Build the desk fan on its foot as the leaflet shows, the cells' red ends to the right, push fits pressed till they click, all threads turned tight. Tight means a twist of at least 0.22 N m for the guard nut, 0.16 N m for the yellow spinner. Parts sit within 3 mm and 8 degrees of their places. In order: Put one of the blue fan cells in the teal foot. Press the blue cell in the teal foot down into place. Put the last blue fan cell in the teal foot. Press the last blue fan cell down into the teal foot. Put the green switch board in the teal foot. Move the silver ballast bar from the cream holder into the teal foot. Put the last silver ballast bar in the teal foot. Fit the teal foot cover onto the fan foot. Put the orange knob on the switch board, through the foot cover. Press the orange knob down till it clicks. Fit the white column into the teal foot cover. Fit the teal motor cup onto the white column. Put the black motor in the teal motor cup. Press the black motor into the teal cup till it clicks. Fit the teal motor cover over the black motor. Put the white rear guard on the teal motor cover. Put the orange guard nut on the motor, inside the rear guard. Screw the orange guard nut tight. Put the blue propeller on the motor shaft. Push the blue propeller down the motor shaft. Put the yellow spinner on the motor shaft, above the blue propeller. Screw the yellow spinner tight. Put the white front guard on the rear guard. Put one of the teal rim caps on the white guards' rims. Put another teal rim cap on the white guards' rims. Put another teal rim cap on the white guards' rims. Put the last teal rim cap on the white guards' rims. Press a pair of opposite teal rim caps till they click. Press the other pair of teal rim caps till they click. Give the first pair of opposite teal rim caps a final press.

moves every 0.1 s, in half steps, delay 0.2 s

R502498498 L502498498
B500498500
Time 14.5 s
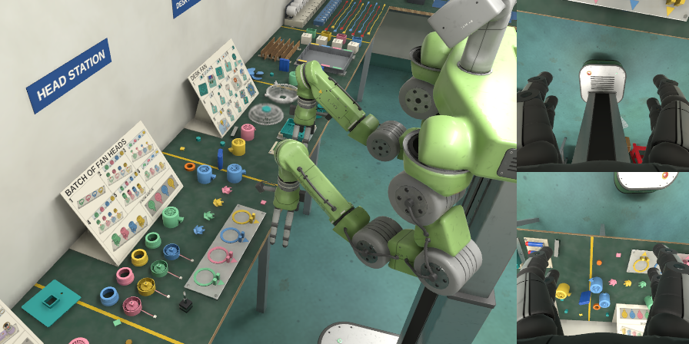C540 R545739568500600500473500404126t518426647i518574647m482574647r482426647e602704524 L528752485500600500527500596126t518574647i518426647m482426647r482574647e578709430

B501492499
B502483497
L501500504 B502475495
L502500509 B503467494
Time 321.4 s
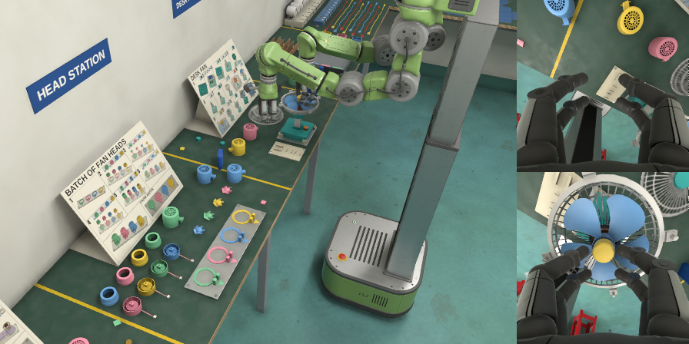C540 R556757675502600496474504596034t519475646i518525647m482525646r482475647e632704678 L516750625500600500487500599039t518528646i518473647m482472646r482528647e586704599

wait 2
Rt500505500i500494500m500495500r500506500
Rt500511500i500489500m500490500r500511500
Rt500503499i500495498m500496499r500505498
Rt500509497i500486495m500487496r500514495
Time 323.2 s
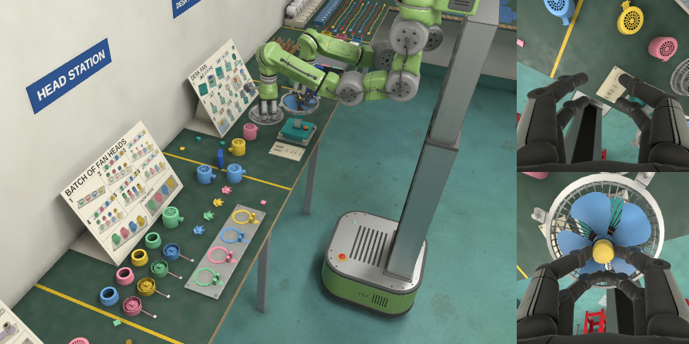C540 R555758671498600497570504571020t519483646i518519646m482506641r482495641e632710677 L516750625500600500487500599039t518528646i518473647m482472646r482528647e587704599

R486496497500606502500
R485496501502604502500
R487496504502604500500
R488496508500606500500
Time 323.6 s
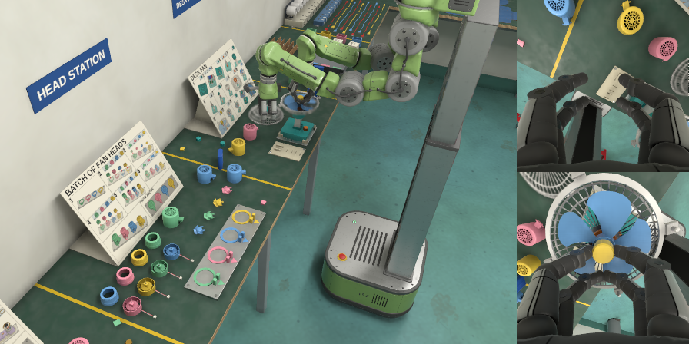C540 R552758670496600499600504499020t519483646i518519646m482506641r482495641e629713676 L516750625500600500487500599039t518528646i518473647m482472646r482528647e587704599

R490496510500604502500
R491496513502604500500
R495496515502606500500
R497496516500606500500
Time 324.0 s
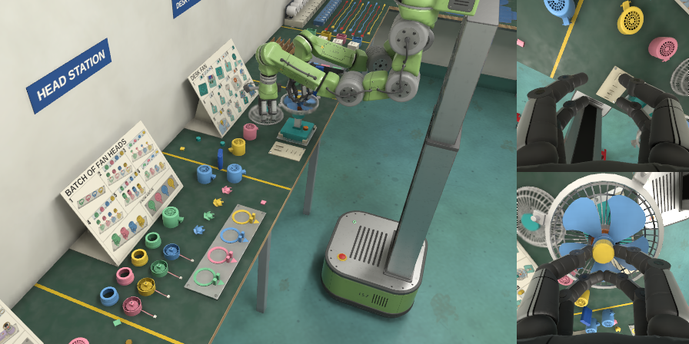C540 R548758672497600502569504428020t519483646i518519646m482506641r482495641e625715676 L516750625500600500487500599039t518528646i518473647m482472646r482528647e587704599

R501496516500604500500
R503496517502604500500
R507496516502606500500
R512496513500604500500
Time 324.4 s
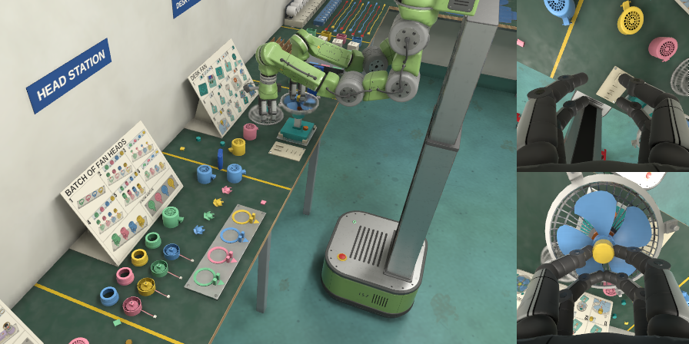C540 R547758675499600504497504400020t519483646i518519646m482506641r482495641e622716676 L516750625500600500487500599039t518528646i518473647m482472646r482528647e587704599

R514496511500604500500
R514496511500604500500e497500505
R517496507500604500500
R520496504500606500500
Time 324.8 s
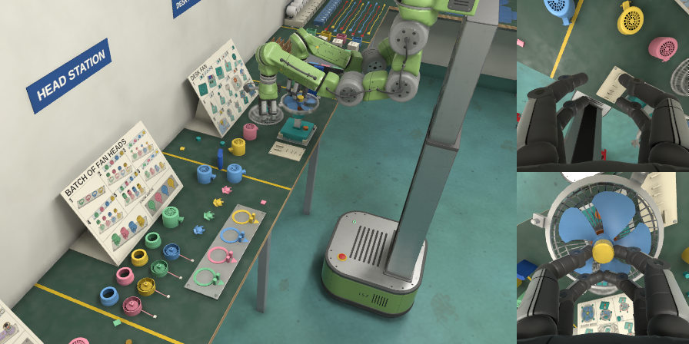C540 R549758678502600504426504433020t519483646i518519646m482506641r482495641e622718677 L515750625500600500487500599039t518528646i518473647m482472646r482528647e587704599

R518496502500598500500
R515496499498586500500
R511496498498560500500t500511496i500483494m500491496r500509496
R506496499500526500500t500500501i500499500m500499500r500501500
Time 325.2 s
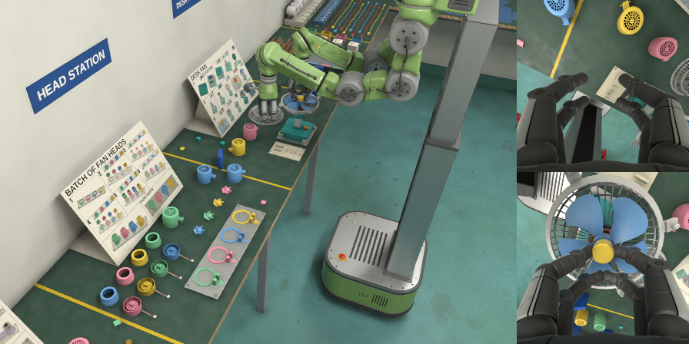C540 R552758679504600501400504504020t519483646i518519646m482506641r482495641e624720678 L516750625500600500486500599039t518528646i518473647m482472646r482528647e587704599

Rt500499500i500501500m500501500r500499500e502468500
Rt500499500i500501500m500501500r500499500e502468500
Rt500499499i500501500m500502500r500498500e502470500
Rt500498499i500502499e502470500
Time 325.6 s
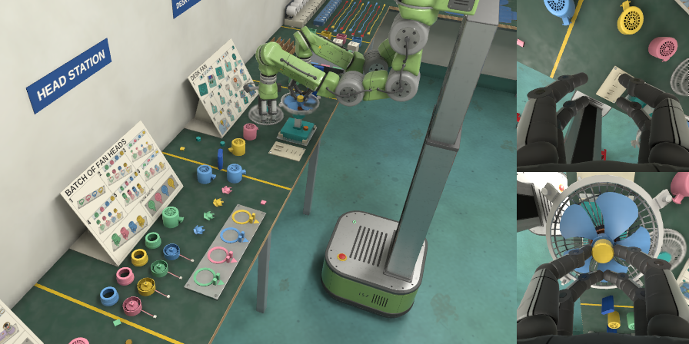C540 R553758679504600500405504531024t519481647i518520647m482507642r482494642e624720678 L516750625500600500487500599039t518528646i518473647m482472646r482528647e587704599

Rt500494499i500506499m500511502r500489502e502470500
Rt500495500m500513503r500486503e504470503
Rt500497500i500503500m500513503r500487503e504470501
Ri500500501m500508502r500491502e504470501
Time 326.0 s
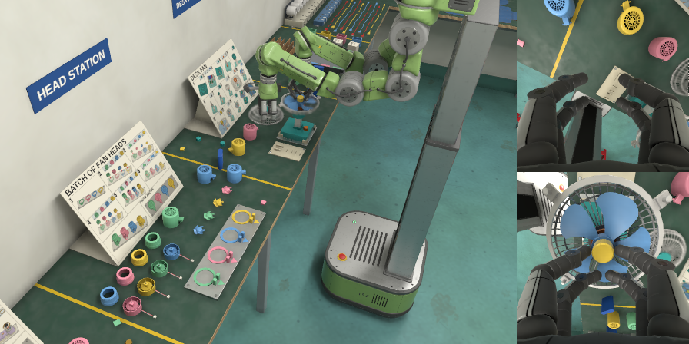C540 R553758679504600500405504531032t519476646i518524646m482513643r482488643e624720678 L516750625500600500487500599039t518528646i518473647m482472646r482528647e587704599

R500498500500484500500m500505502r500495502
R496498501500454500500m500503501r500497501
R489498502500426500500i500499500
R488498500500408500500
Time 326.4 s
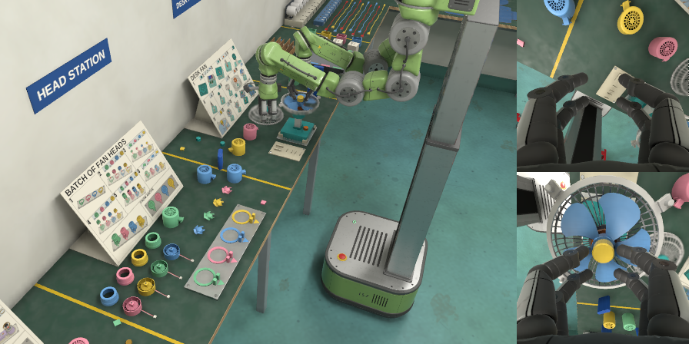C540 R553758679504600500402504521035t519475646i518526647m482524646r482476646e624720678 L516750625500600500487500599039t518528646i518473647m482472646r482528647e587704599

R486498497500398500500r500499500
R489500494500396500500
R489498492500396500500
R492498488500396500500
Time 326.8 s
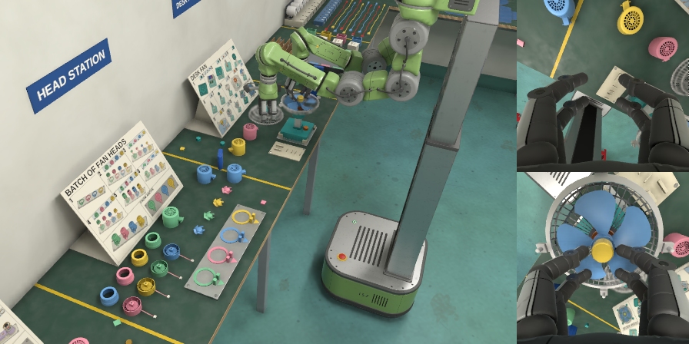C540 R550758679503600503412504453034t519475646i518525647m482525647r482475646e622718678 L516750625500600500487500599039t518528646i518473647m482472646r482528647e587704599

R495498487500396500500
R496498487500396500500
R499498485500396500500
R503500484500396500500
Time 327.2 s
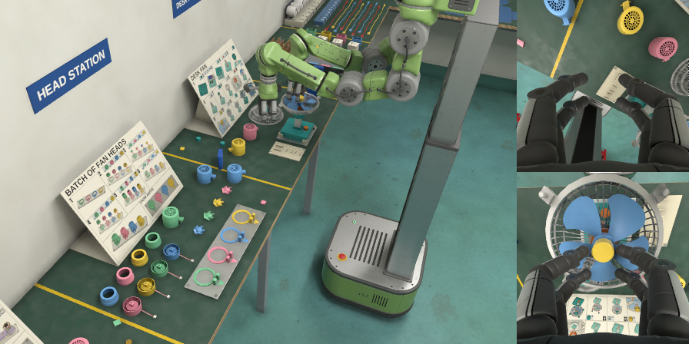C540 R548758676501600504463505407034t519475646i518525647m482525647r482475646e622716677 L516750625500600500487500599039t518528646i518473647m482472646r482528647e587704599

R505498485500396502500
R509498485500396502500
R513498488500396500500
R515498489500396500500
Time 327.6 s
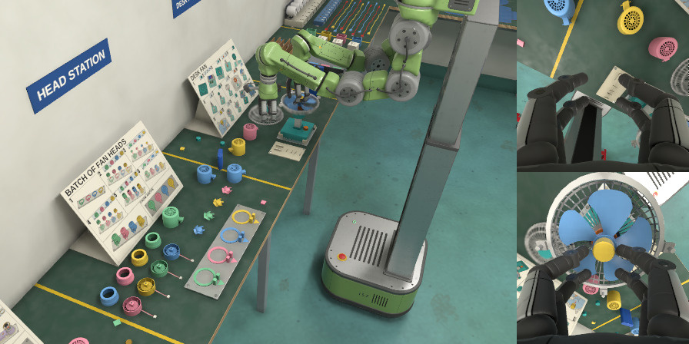C540 R548758673497600503549504413034t519475646i518525647m482525647r482475646e624715676 L516750625500600500487500599039t518528646i518473647m482472646r482528647e587704599

R516498491500396500500
R517500495500398500500
R516500499500396500500
R518498502500396500500
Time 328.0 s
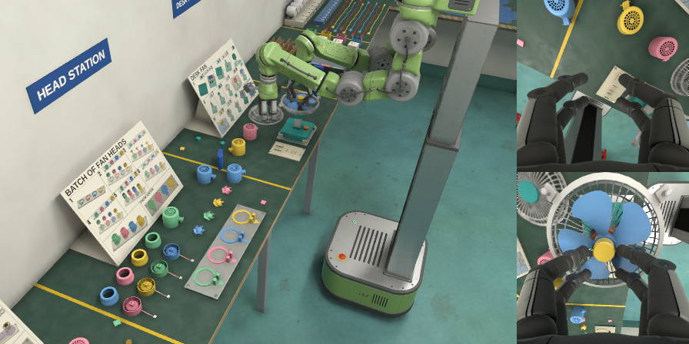C540 R550758670496600501597504474034t519475646i518525647m482525647r482475646e628714676 L516750625500600500487500599039t518528646i518473647m482472646r482528647e587704599

R518498504500396500500
R517500507500396500500
R515500509500396500500
R512498513500394500500
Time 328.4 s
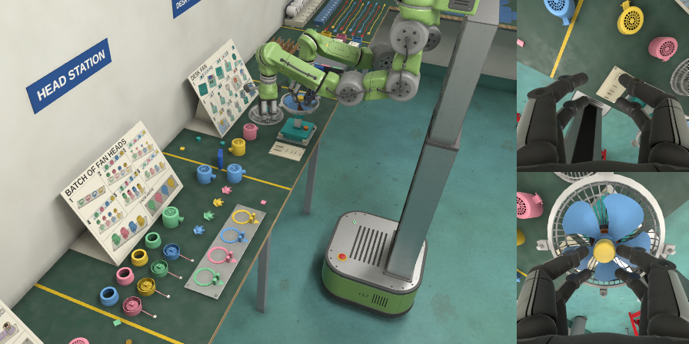C540 R553758670496600498591504542034t519475646i518525647m482525647r482475646e631712676 L516750625500600500487500599039t518528646i518473647m482472646r482528647e587704599

R509498514500394500500
R507498514500396500500
R507500514500404500500
R504498513500416500500
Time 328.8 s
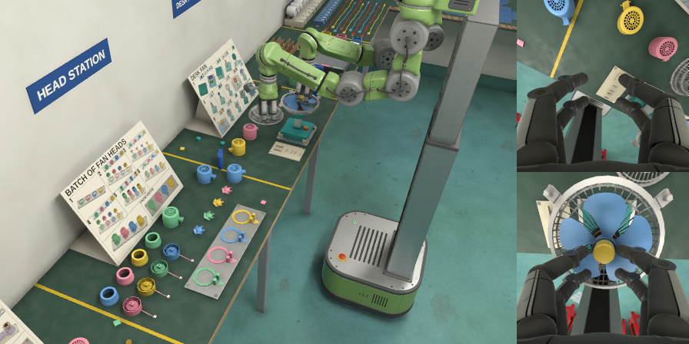C540 R556758673500600496524504597034t519475646i518525647m482525647r482475646e632708677 L516750625500600500487500599039t518528646i518473647m482472646r482528647e586704599

R500498508500440500500
R501500504500472500500
hold
hold
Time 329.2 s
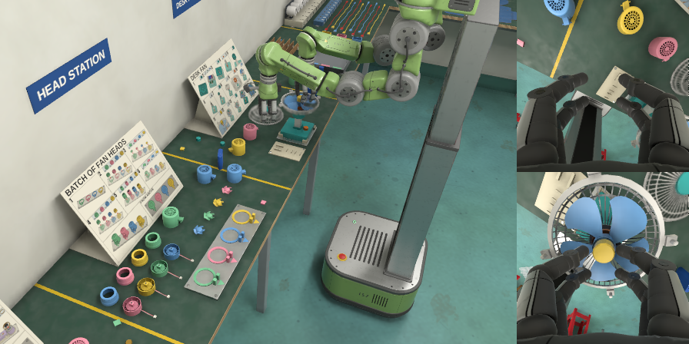C540 R556758675502600496470504595034t519475646i518525647m482525647r482475646e632705678 L516750625500600500487500599039t518528646i518473647m482472646r482528647e587704599

hold
Rt500504500i500495500m500495500r500504500
hold
Ri500495500m500495500r500504500
Rt500504500i500494500m500495500r500504500
Ri500499499m500495500r500504500
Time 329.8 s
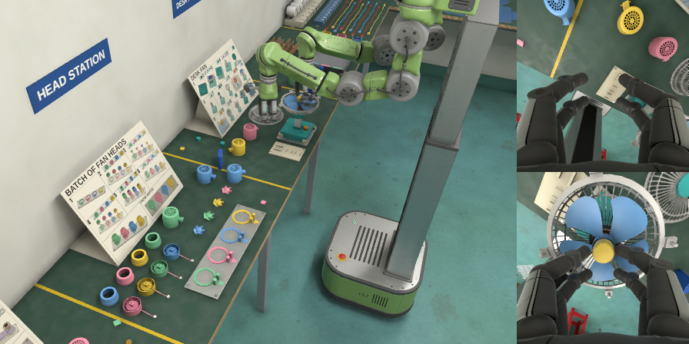C540 R556758676502600496470504595030t519477646i518523647m482523647r482476646e632704678 L516750625500600500487500599039t518528646i518473647m482472646r482528647e587704599

Rt500504500i500500499m500495500r500504500
R502498498t500499500m500495500r500504500
Rm500495500r500504500
Rm500495500r500504500
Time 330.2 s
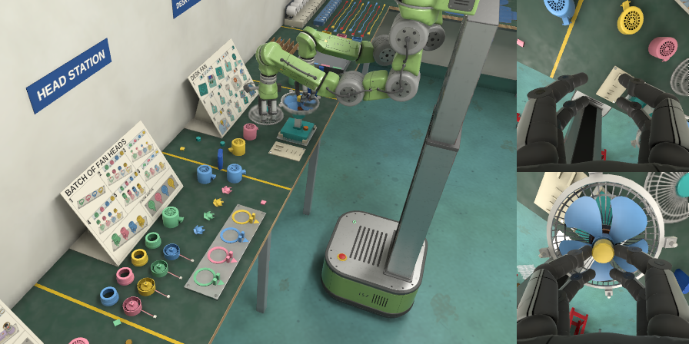C540 R556758676502600496470504595025t519481646i518521647m482516647r482482646e632704678 L516750625500600500487500599039t518528646i518473647m482472646r482528647e587704599

Ri500499500m500495500r500504500
Ri500499500m500495500r500504500
Ri500499500m500495500r500505500
Ri500499500m500495500r500505500
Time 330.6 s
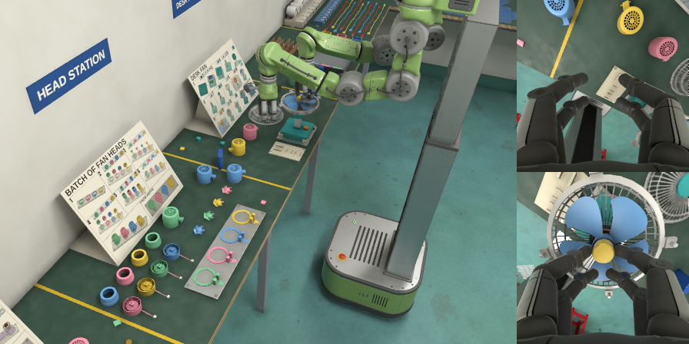C540 R556758676502600496470504595026t519479646i518522647m482511647r482486646e632704678 L516750625500600500487500599039t518528646i518473647m482472646r482528647e587704599

Ri500500499r500505500
Ri500500499r500505500
Ri500499500m500498499r500501500
Rt500515495i500478492m500478488r500520489
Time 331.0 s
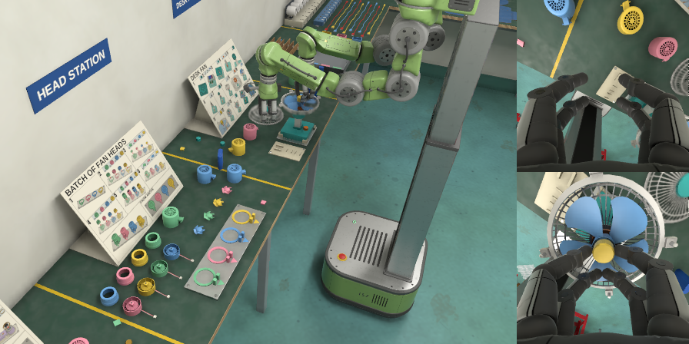C540 R556758676502600496470504595027t519479646i518522646m482506647r482492647e632704678 L516750625500600500487500599039t518528646i518473647m482472646r482528647e587704599

Rt500529486i500459478m500461471r500537472
Rt500536478i500450464m500453456r500547458
Rr500546459
R503496496500516500500t500535478i500451465m500454457
R504496493500546500500
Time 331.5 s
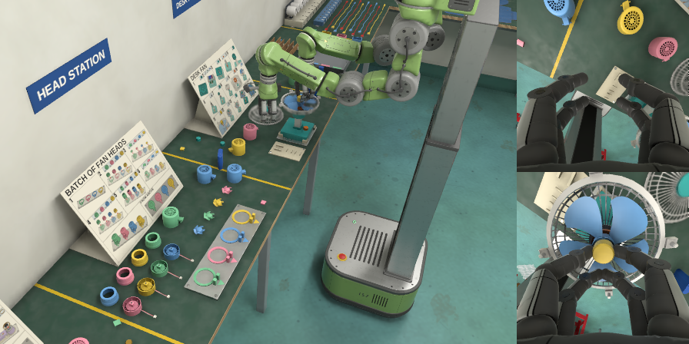C540 R556758676503600496470504595019t519483645i518518646m482503646r482494645e632705678 L516750625500600500487500599039t518528646i518473647m482472646r482528647e587704599

R502496488500574502500
R501496486500592502500
R497496485500600500500
R495496485500604500500
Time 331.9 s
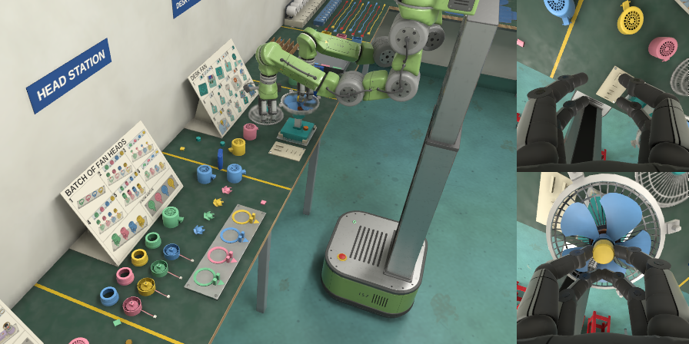C540 R556758674501600496501504600019t519483645i518519645m482503645r482494645e632706678 L516750625500600500487500599039t518528646i518473647m482472646r482528647e587704599

R493496486500604502500
R490496490500604502500
R489496492500604500500
R487496495500604500500
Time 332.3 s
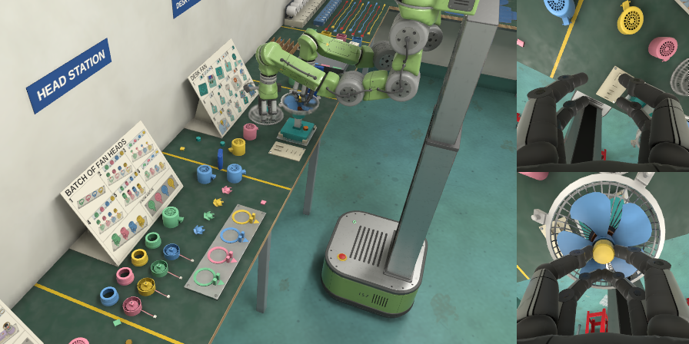C540 R555758671498600496571504570019t519484645i518519645m482503645r482494645e632711677 L516750625500600500487500599039t518528646i518473647m482472646r482528647e587704599

R486496497500604500500
R485496501502604500500
R487496504502604500500
R488494508502604502500
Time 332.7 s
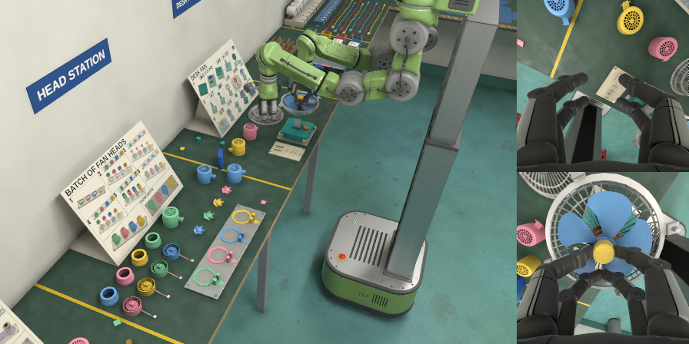C540 R552758670497600499600503499019t519484645i518519645m482503645r482494645e629713676 L516750625500600500487500599039t518528646i518473647m482472646r482528647e587704599

R490496510502604502500
R492496511500604500500
R495496513500596500500
R498496512502584500500
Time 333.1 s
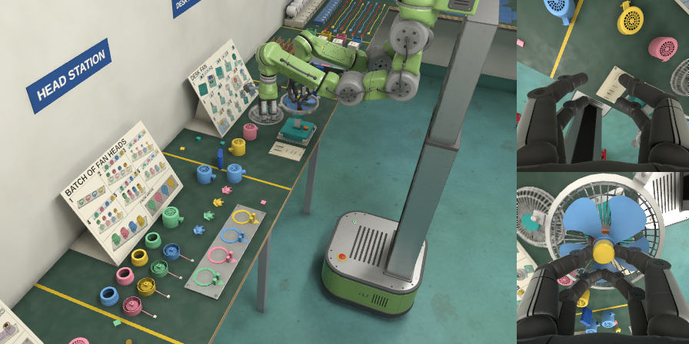C540 R548758672497600502569504428019t519484645i518519645m482503645r482494645e625715676 L516750625500600500487500599039t518528646i518473647m482472646r482528647e587704599

R500496510502570500500
R500496508500556500500
R503496507500538500500
R502496502500518500500
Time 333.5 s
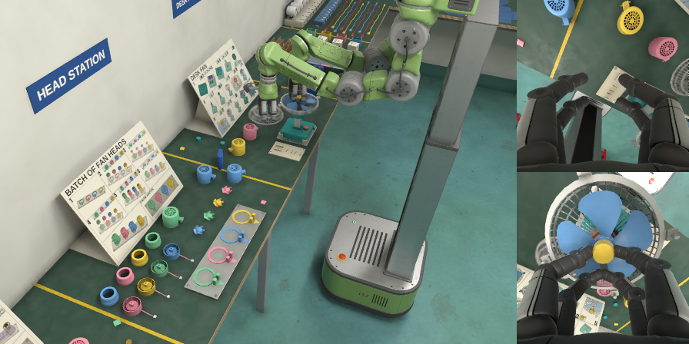C540 R547758674499600504512504401019t519484645i518519645m482503645r482494645e623716676 L516750625500600500487500599039t518528646i518473647m482472646r482528647e587704599

R502496500
hold
hold
hold
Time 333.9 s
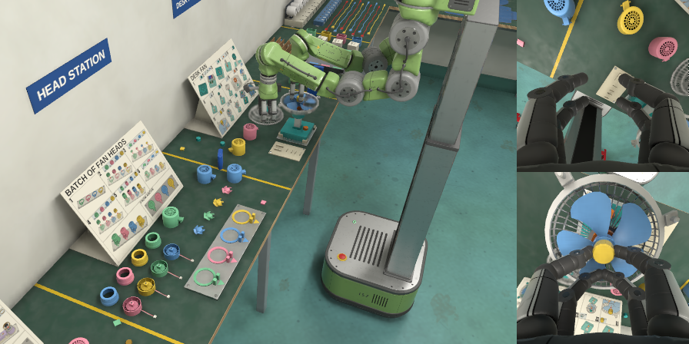C540 R547758675499600504494504400019t519483645i518519645m482503645r482494645e622716676 L516750625500600500487500599039t518528646i518473647m482472646r482528647e587704599

hold
R502494500
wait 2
R504494503502518500500
R503494505502536500500
R503494505500540500500
R505494505500536500500
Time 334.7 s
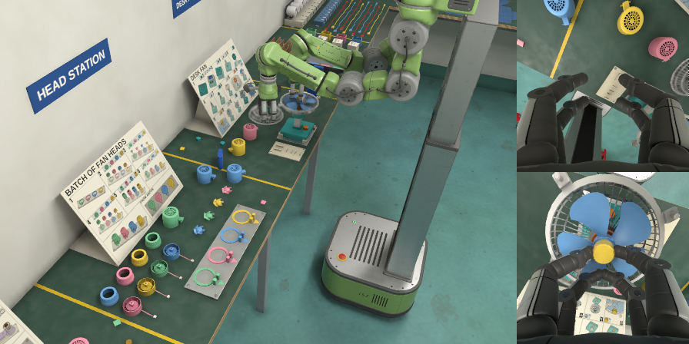C540 R547758675499600504486504401019t518483645i518519645m482503645r482494645e622716676 L516750625500600500487500599039t518528646i518473647m482472646r482528647e587704599

R504494503500522500500
hold
hold
R502494500500502498500
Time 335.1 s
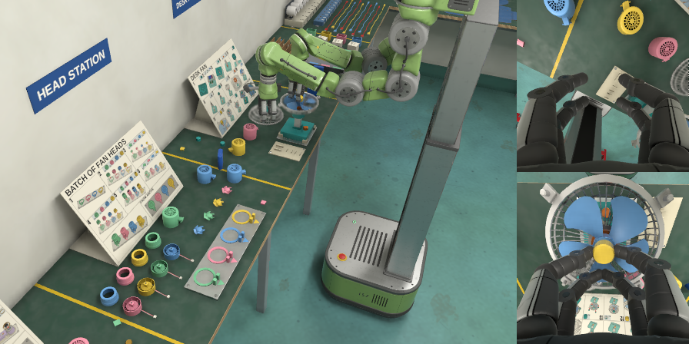C540 R548758676500600504466504406019t518483645i518519645m482503645r482494645e622717677 L515750625500600500487500599039t518528646i518473647m482472646r482528647e587704599

hold
R504494501500508500500
R504494503500518500500
R504494503500524500500
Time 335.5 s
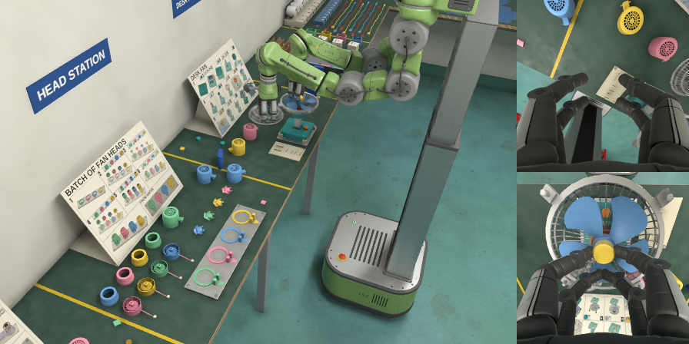C540 R548758676501600504465504406019t518483645i518519646m482503645r482494645e622716677 L516750625500600500487500599039t518528646i518473647m482472646r482528647e587704599

R505494503500526500500
R506496501500520500500
R504496501t501534480i500450464
hold
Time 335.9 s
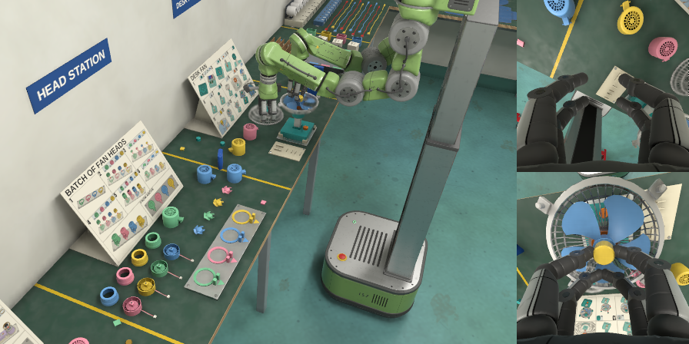C540 R548758677501600504451504413018t518484645i518518645m482503645r482494645e622717677 L516750625500600500487500599039t518528646i518473647m482472646r482528647e587704599

hold
R504496503500520500500
R505494505500538500500
R507494507500540498500
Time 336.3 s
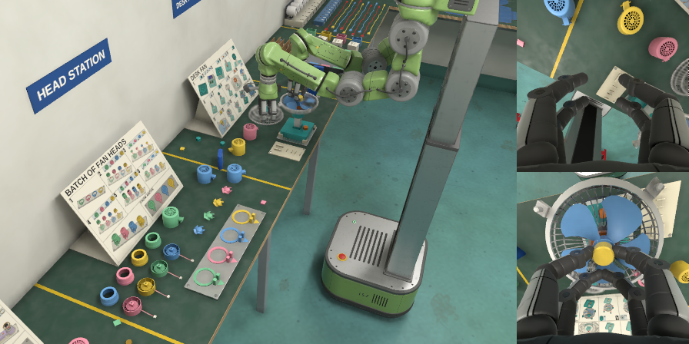C540 R548758677501600504448504415018t519484645i518518645m482503645r482494645e622717677 L515750625500600500486500599039t518528646i518473647m482472646r482528647e587704599

R507496506500534498500i500453466
R505498503500522500500
R504498503
Rt499526484i500459469m500453457r500547459
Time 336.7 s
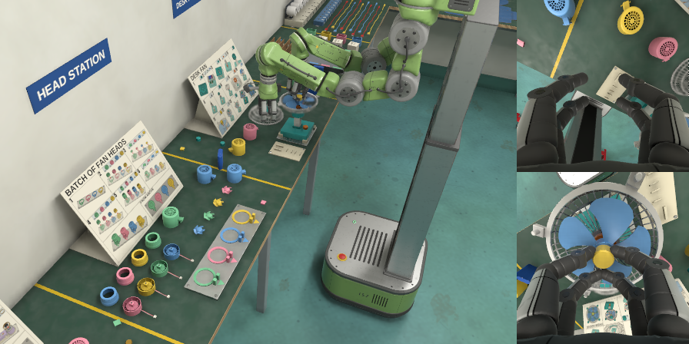C540 R549758678502600504427504432015t519485645i518516645m482503645r482494645e622717677 L516750625500600500486500599039t518528646i518473647m482472646r482528647e587704599

Rt499522485i500465473m500455457r500548458
R504498503500502498500t499491506i500508506m500502501r500501501
R505498503500518498500t499493506i500505506r500502501
R507500506500534500500m500501501
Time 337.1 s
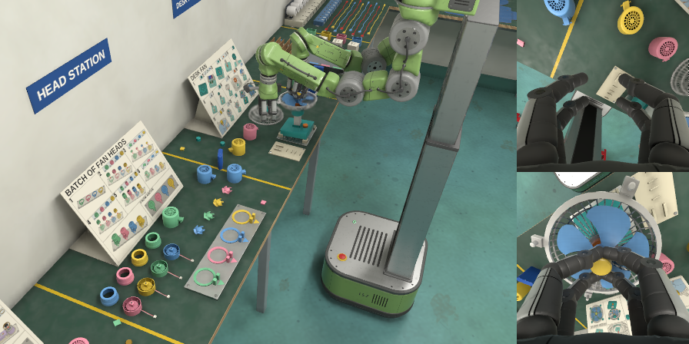C540 R549757678502600504425504434000t519495641i518505641m482503646r482494645e622717677 L516750625500600500487500599039t518528646i518473647m482472646r482528647e587704599

R507502507500538500500t499495502i500501503
R507504507500534500500i500500502e504496503 Le498502502
R507504507500520500500t500498500i500500502
Rt500505498i500498499m500490495r500508496
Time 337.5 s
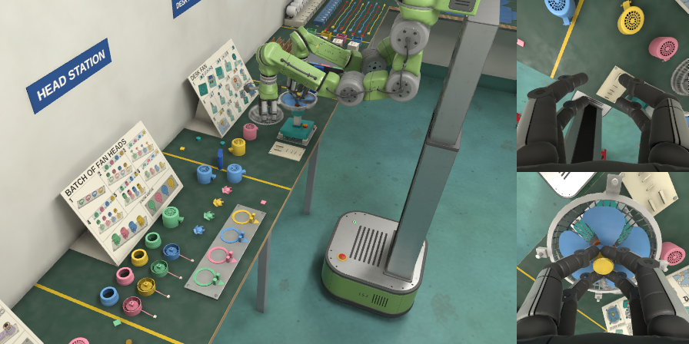C540 R550757678503600502412504453001t518487647i518505644m482507648r482494647e621718678 L516750625500600500486500599039t518528646i518473647m482472646r482528647e587704599

Rt500520490i500479487m500470481r500529482
R503504505t500532481i500464472m500455464r500544465
R502498502500500500500t500533477i500459464m500451455r500549456
Rt500531478i500460464m500452455r500547456
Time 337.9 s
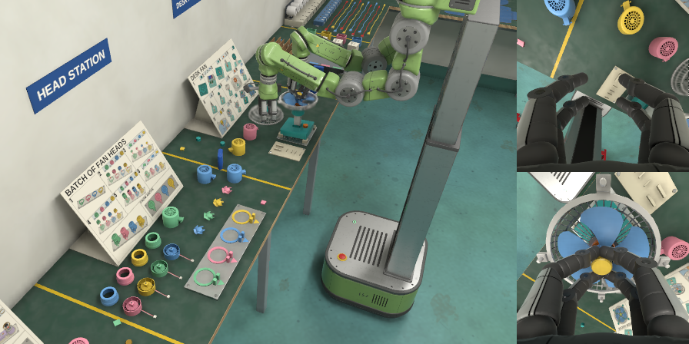C540 R550757678503600502409504458000t518492645i518502643m482505647r482494647e622717678 L516750625500600500487500599039t518528646i518473647m482472646r482528647e586704599

Rt500530477i500461464m500453455
R504498501t500529477m500454455r500546456 L504498501
Rt500528478i500462465r500545457
hold
